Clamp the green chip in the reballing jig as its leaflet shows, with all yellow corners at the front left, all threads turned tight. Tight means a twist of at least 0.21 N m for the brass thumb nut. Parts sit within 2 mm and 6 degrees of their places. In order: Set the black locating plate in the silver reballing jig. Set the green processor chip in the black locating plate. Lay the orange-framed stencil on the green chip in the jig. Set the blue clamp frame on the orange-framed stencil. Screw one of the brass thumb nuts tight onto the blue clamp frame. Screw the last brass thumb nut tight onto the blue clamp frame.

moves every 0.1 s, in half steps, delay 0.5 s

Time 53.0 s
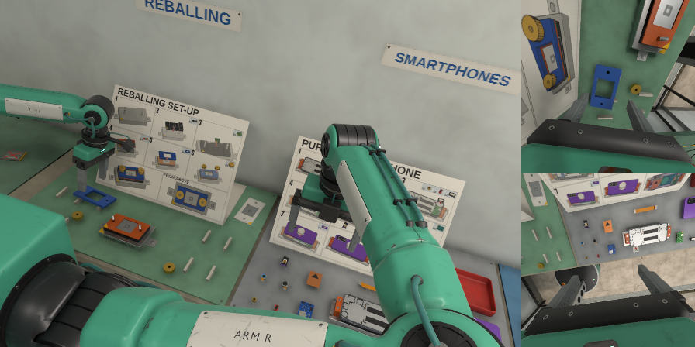C539 R544642375500600499594500467110e545583281 L402688453484598485467481407073e318625451

L498486498
L498476498498502500500
L498478498496504501500
L498490498496504501500
L498518498e504502501
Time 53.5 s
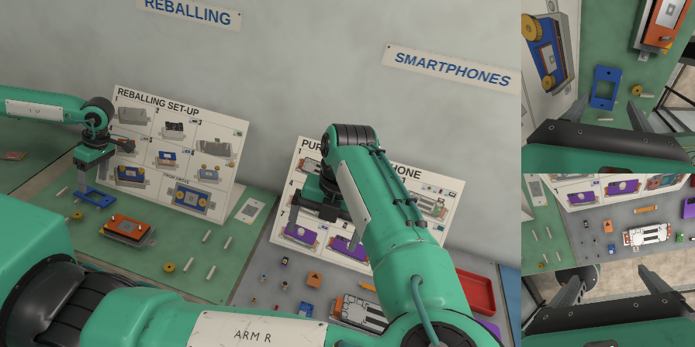C539 R544641375500600499594500467110e545583281 L402688453484598486467481407073e318626451

L498546498
L498558498
L498556498
L496542501
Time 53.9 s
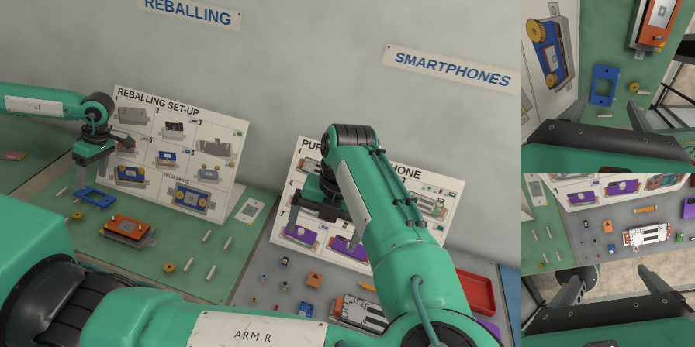C539 R544641375500600499594500467110e545583281 L402685453484597484466479408073e318624451

L498526500
L498512498
hold
hold
